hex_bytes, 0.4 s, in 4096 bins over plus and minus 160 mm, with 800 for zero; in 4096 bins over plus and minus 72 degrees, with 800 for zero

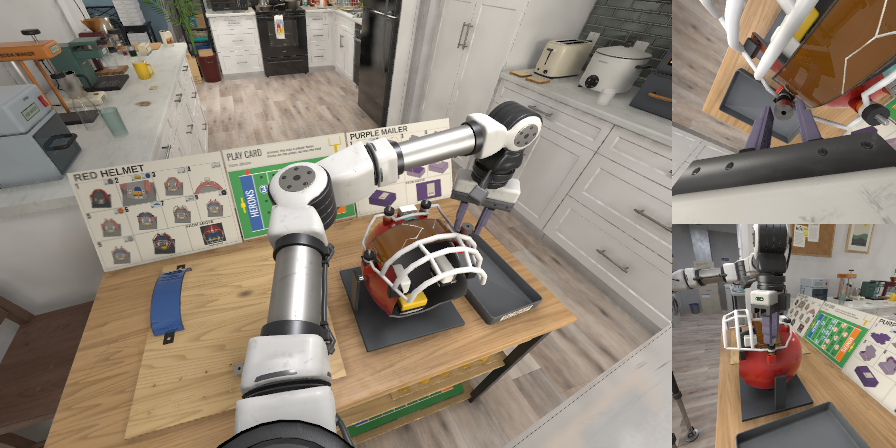R 289 425 451, 0 100 0, -92 0 39, 31. Base. Head -25 43. Camera 701, 0 68 73, 100 0 0

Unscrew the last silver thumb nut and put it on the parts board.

7FE8048028027FEB80FF5800800800800800
